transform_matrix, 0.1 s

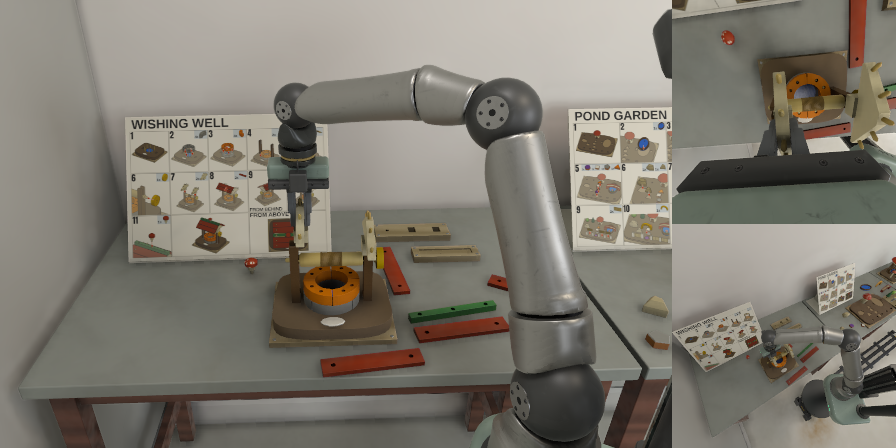R 541 -186 1129, 0 0 -100, -88 -48 -1, 15. Camera 71 585 1611, 40 -78 -48, -89 -45 -1
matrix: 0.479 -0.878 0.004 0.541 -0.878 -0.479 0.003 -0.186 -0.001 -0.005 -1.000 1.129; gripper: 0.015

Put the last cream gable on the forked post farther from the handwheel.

matrix: 0.479 -0.878 -0.005 0.554 -0.878 -0.479 0.004 -0.180 -0.006 0.003 -1.000 1.125; gripper: 0.006
